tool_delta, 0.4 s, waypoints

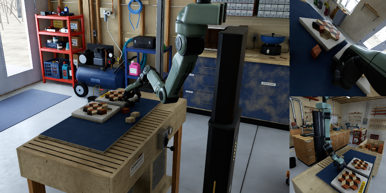R -88 782 1935, 0 100 0, -99 0 17, 13, tips 23 33 129, 23 77 131, 8 53 76, -14 50 68. Base. Camera 827, 0 36 93, 100 0 0

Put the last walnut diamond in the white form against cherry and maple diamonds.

R510511460500500515487t500507497i501492497m500501499r500502499 B500500500
